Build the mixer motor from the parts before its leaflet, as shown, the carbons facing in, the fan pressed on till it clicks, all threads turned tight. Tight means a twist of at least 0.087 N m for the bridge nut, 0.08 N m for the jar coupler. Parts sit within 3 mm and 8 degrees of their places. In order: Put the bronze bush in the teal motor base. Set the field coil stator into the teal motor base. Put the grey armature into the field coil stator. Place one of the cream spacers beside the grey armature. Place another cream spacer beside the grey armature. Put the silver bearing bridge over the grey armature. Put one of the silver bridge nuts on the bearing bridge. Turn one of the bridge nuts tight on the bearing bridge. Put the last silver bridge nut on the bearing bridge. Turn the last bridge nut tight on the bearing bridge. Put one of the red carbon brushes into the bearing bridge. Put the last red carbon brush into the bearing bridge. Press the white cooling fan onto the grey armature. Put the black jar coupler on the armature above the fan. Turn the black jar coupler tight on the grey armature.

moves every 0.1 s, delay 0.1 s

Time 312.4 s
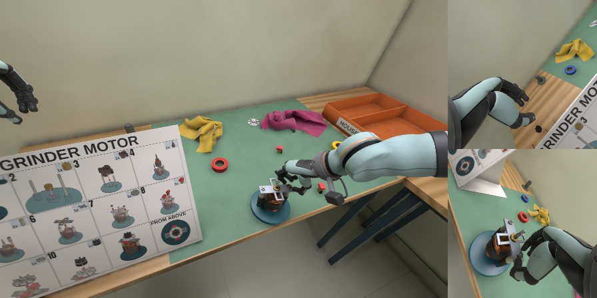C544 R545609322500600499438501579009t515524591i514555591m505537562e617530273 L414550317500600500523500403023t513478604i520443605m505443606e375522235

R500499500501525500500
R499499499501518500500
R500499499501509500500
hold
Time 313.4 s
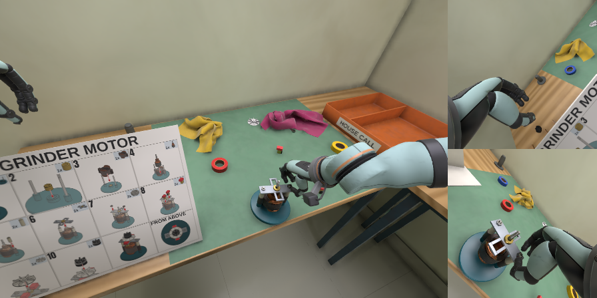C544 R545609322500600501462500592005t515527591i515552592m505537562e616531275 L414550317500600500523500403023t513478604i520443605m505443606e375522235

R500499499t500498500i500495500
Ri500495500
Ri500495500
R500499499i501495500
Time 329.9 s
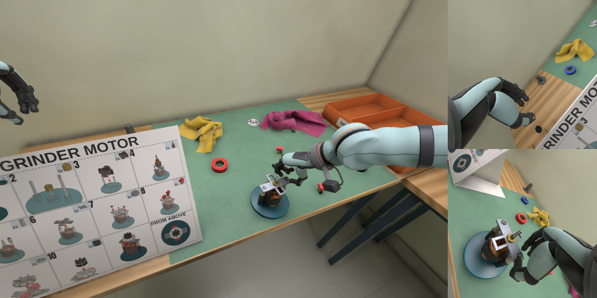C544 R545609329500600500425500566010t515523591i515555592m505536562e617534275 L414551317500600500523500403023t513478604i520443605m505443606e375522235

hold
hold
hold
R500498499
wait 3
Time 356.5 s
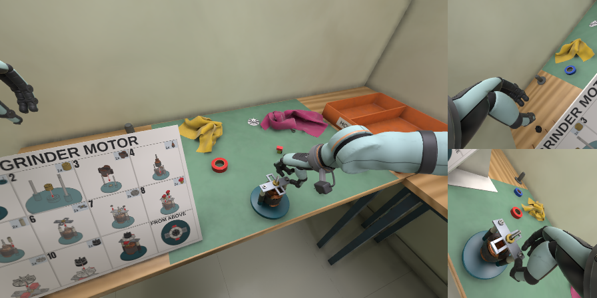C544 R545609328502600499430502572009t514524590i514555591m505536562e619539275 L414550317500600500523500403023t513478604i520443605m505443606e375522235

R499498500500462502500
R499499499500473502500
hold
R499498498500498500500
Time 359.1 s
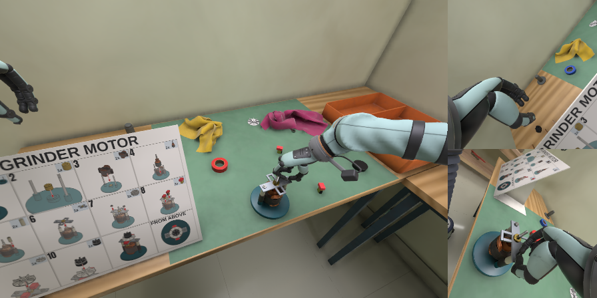C544 R545609329500600500404500527001t515528590i516546591m506536555e619544277 L414550317500600500523500403023t513478604i520443605m505443606e375522235

R502501498499537499500
R501501498499541500500
R501501498500544500500
R501501498501547500500
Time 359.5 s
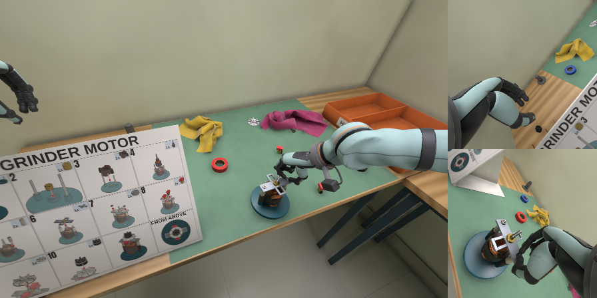C544 R545609328501600499440502580001t515528589i516547592m506537553e619540275 L414550317500600500523500403023t513478604i520443605m505443606e376522235

R501501498501550501500
R500501498501552501500
R500501498501551500500
R500501498501549499500e464494534
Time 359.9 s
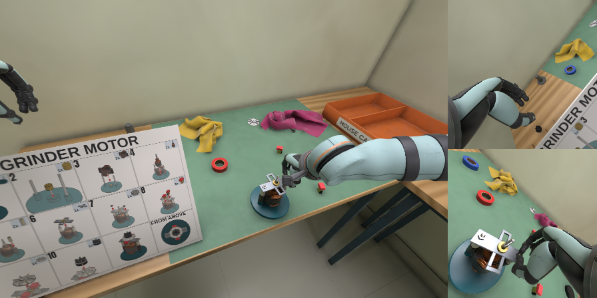C544 R546609328499600499513501599001t515528589i516547592m506537553e611541285 L414550317500600500523500403023t513478604i520443605m505443606e375522235

R500500498500546499500
R500500498500542499500
R500500498500531499500
R500500498500515499500
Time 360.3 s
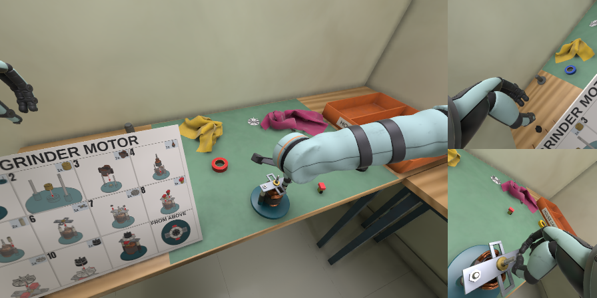C544 R546609327499600500567500575001t514529589i516547592m506537553e598536294 L414550317500600500523500403023t513478604i520443605m505443606e376522235

Rt501506498i501491495
hold
hold
Rt501503499i501495497
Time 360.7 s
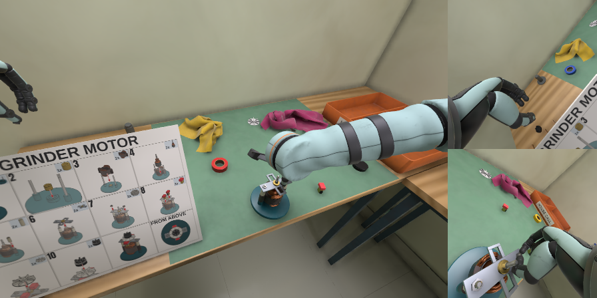C544 R546609327500600500569500572001t514529589i516547592m506537553e596535295 L414550317500600500523500403023t513478604i520443605m505443606e376522235

Rt500501500i500499500
Rt500499500i500501500
Rt500498500i500502500
R500499499t500497500i500503500
Rt500496500i500503500
Rt500496501i500507500m500499503
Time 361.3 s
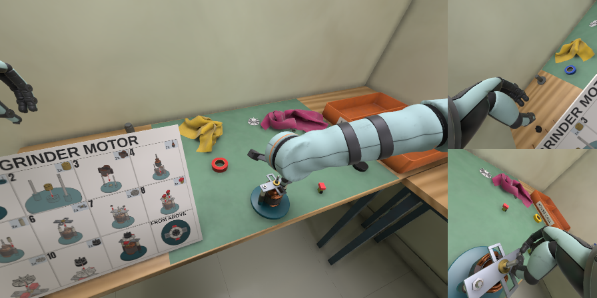C544 R546609327500600500569500572003t514527589i516549592m506537553e596535295 L414550317500600500523500403023t513478604i520443605m505443606e376522235

Rt500498501i499506500m500499506
Ri499504500m500499506
Rm500500505
Rm500500504
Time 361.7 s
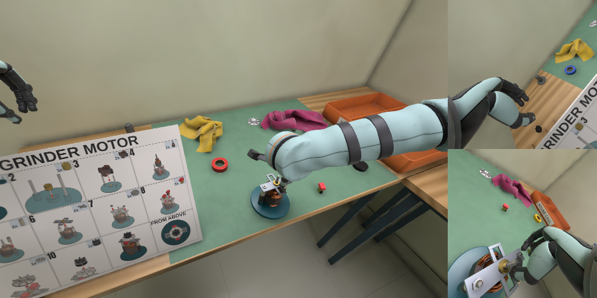C544 R546609327500600500569500572009t514524590i515555592m506536559e596535295 L414550317500600500523500403023t513478604i520443605m505443606e376522235

R501498499
R501497499
hold
R500498499500492500500
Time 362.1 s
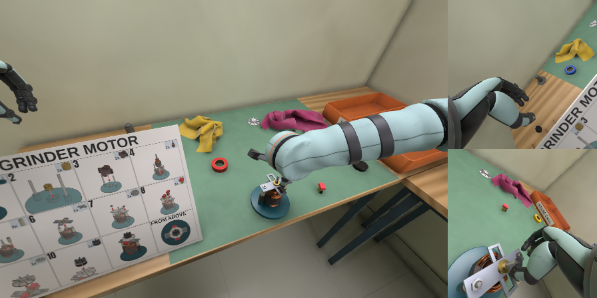C544 R546608327500600500569500572009t514524590i515555592m506536562e596535295 L414550317500600500523500403023t513478604i520443605m505443606e376522235

R500498500500475500500
R500498500500460500500
R501499500500451501500
R501499500501449501500
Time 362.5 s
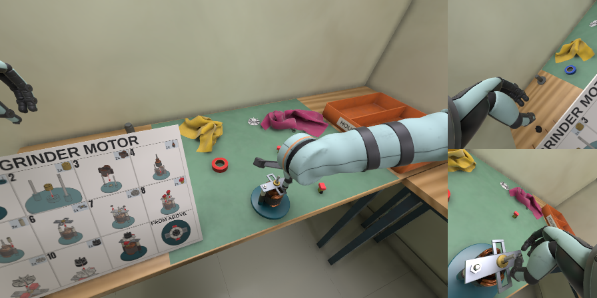C544 R545608327500600499532501595009t514524590i515555592m506536562e609541287 L414550317500600500523500403023t513478604i520443605m505443606e376522235

R500499500501453501500
R500499500501464501500e518499479
R500499500501482501500
hold
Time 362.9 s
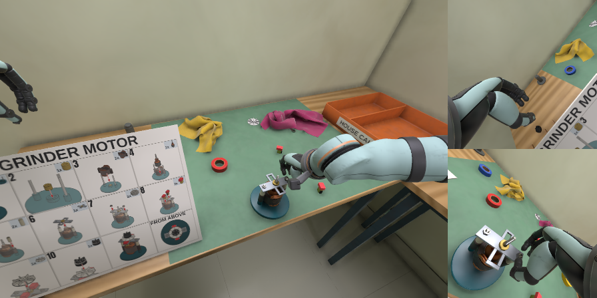C544 R545608328501600500472500596009t514524590i515555592m506536562e617541278 L414550317500600500523500403023t513478604i520443605m505443606e375522235

hold
R500498499
R500498499500499500500i500499500
Rt500503499i500497499
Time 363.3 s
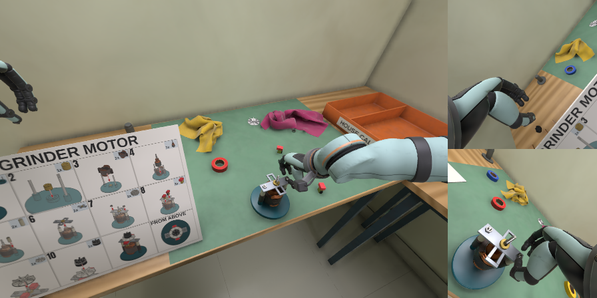C544 R545608328500600500471500596009t514524590i515555592m506536562e618541277 L414550317500600500523500403023t513478604i520443605m505443606e376522235

R501499498500499500500t500501500i500498500
R501499498500498500500t500501500i500498499
R500500499t501504499i501496498m500500499
R500501500t500500501i500500501m500500501
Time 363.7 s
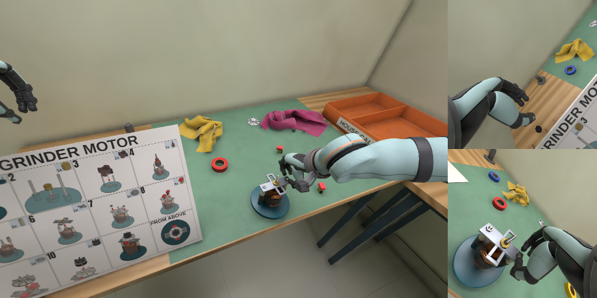C544 R545608328500600500468500595007t515525590i515553591m506536562e618541277 L414550317500600500523500403023t513478604i520443605m505443606e375522235

R500501499t500501500i500498500m499500500
R500501499t500504499i500496499m500500498
R500502499t500505498i501495498
Rm500500497
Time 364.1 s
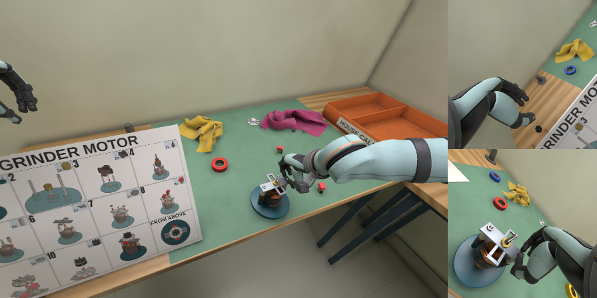C544 R545609328500600500468500595002t515528590i515549590m505536561e618542277 L414550317500600500523500403023t513478604i520443605m505443606e375522235

Ri500498500m500500497
Rt501501500i500499501
Rt501500501i500500501m500500497
Rt501504499i501497499m500501499
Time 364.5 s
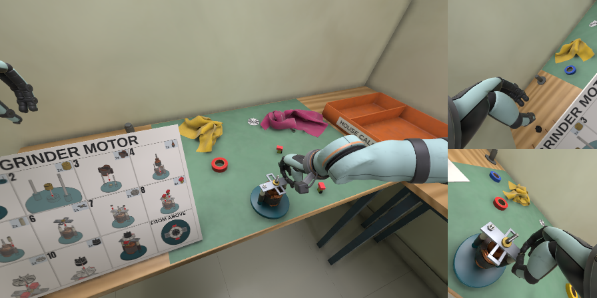C544 R545609328500600500468500595001t515528589i516548590m505536556e618542278 L414550317500600500523500403023t513478604i520443605m505443606e375522235

Rt501508497i501494497
Rt501510496i501493497
Ri501492497
Rt501511495i501491496
Ri502490495
Rt502512494m500500499
R501501499500506500500
R501501499500516500500t502514493i502489494
R501501499499526500500
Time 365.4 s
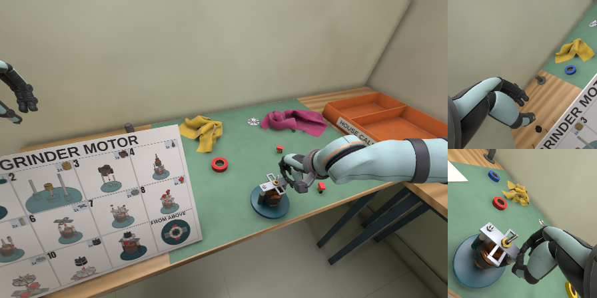C544 R545609328500600501471499596001t514529590i516548590m505537556e618542278 L414550317500600500523500403023t513478604i520443605m505443606e376522235

R501501498499532500500t502515493i502488493
R501501498500534500500
R500501498500535500500t503515492i502487492m500500499
R501501498500534499500e471493524
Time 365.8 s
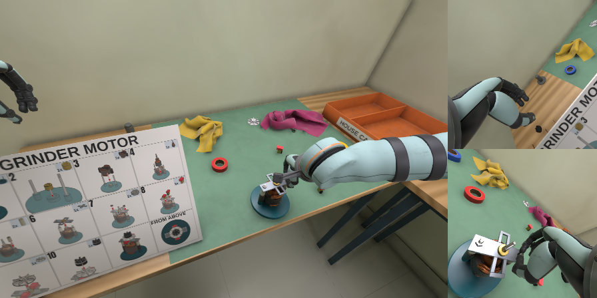C544 R545609328500600500515500599000t514529590i516548591m505537556e611542285 L414550317500600500523500403023t513478604i520443605m505443606e376522235

R501501498500531499500t503516491i503485491
R501501498500524499500t503517490i503485490
R501501499500512500500
Rt504518489i503484489m500501499
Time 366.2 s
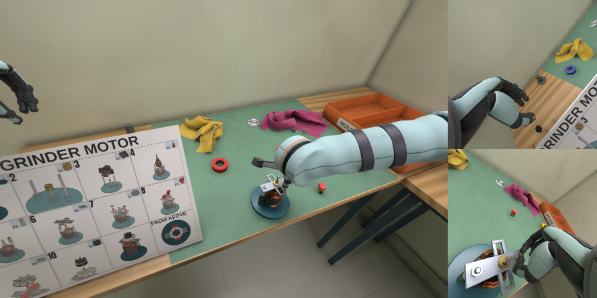C544 R546609328500600500557500582000t514529590i516548591m506537555e601539293 L414550317500600500523500403023t513478604i520443605m505443606e376522235

hold
Rt504519488i503483488
hold
Rt503512494i502490494
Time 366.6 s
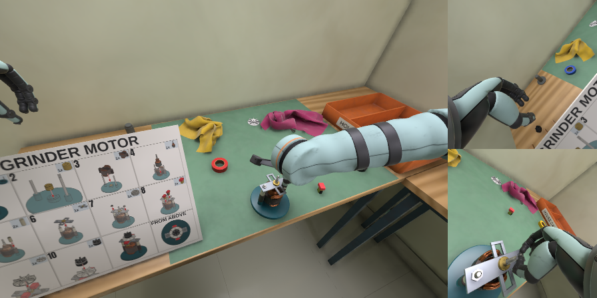C544 R545609328500600501559500581001t514529590i516548591m505538554e600539294 L414550317500600500523500403023t513478604i520443605m505443606e376522235

Rt500501500i500499500
Rt500499500i500501500
Rt500498500i500502500
Rt500497500i500503500
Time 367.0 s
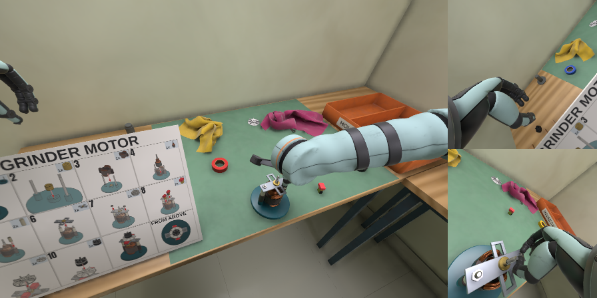C544 R546609328500600501559500581002t513529590i516548591m506538554e600539294 L414550317500600500523500403023t513478604i520443605m505443606e376522235

R501501499t500497500i500503500
Rt501493502i500507501m500499503
Rt501493502i499508502m500499505
Ri498508502m500500505
Rt501495502i498506502m500500505
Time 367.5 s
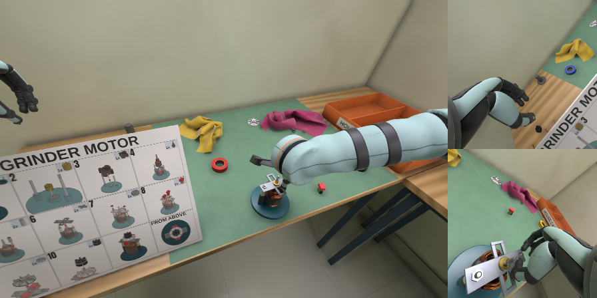C544 R545610328500600501559500581010t514523590i515555590m506537558e600539294 L414550317500600500523500403023t513478604i520443605m505443606e376522235

Ri498505502
R501499499t501499500i500501501m500499503
R501498499t501504499i501495498m500499500
R501497499t501509497i502489496m500500497
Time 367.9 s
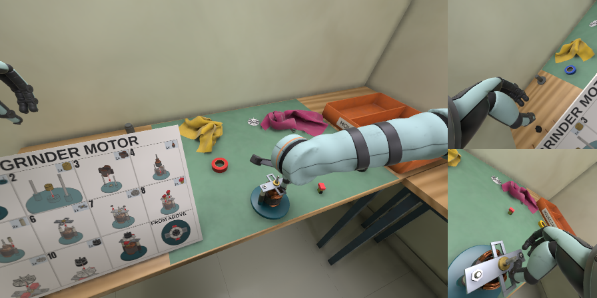C544 R546609328500600500559500581012t515522590i514557591m506536562e600539293 L414550317500600500523500403023t513478604i520443605m505443606e376522235

R500496499t501512496i502488495m500500497
R500497498t499498501i499502501m500500502
Ri499507503m500500503
Rm500500502
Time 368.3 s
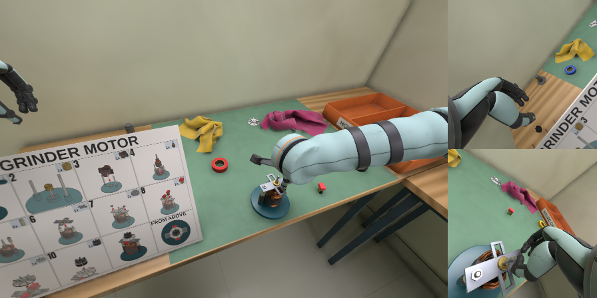C544 R546609327500600500559500581003t515528589i515550589m506536561e600538293 L414550317500600500523500403023t513478604i520443605m505443606e376522235

Rm500500501
hold
R500498499500498500500
R500498499500485500500
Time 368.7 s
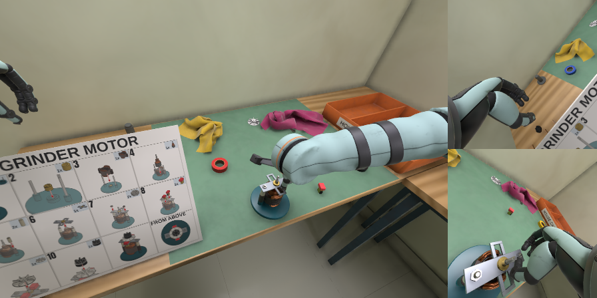C544 R545609327500600500559500581010t514523590i515556591m506536562e600538293 L414550317500600500523500403023t513478604i520443605m505443606e376522235

R501498500500468500500
R502498500500457500500
R502498500500452500500
R501499500500453500500
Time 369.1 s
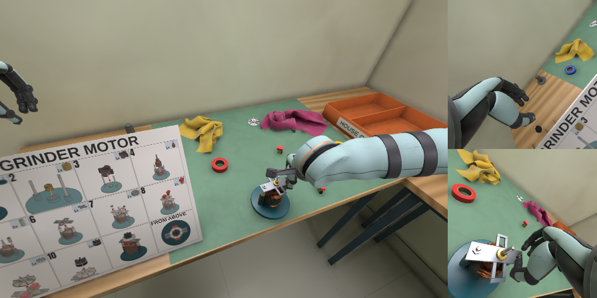C544 R545608328501600499512501599010t514523590i515556591m506536562e610542286 L414550317500600500523500403023t513478604i520443605m505443606e376522235

R501499500501459501500
R500499500501474502500e511497486
hold
hold
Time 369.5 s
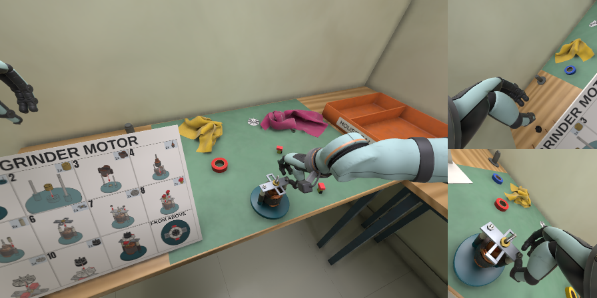C544 R545609328500600500463500593010t514523590i515556591m506536562e619542276 L414550317500600500523500403023t513478604i520443605m505443606e375522235

R501498500500500500500
hold
R500499499
R500499499500499500500t501502500i500498500
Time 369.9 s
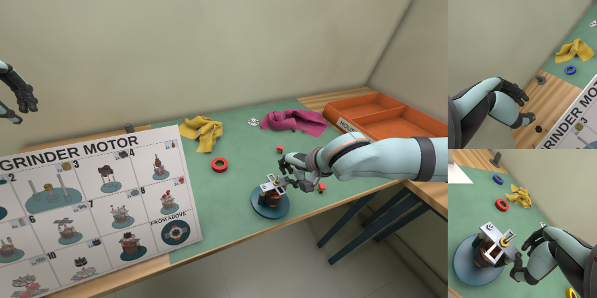C544 R546608328500600500463500593010t514523590i515556591m506536562e619542276 L414550317500600500523500403023t513478604i520443605m505443606e375522235

R500499499500496500500
R499499499500492500500t501508497i501492497m500500498
R499499499500491500500t500502500i500498500m499500500
R500499499500492500500t500505498i501495498m500500499
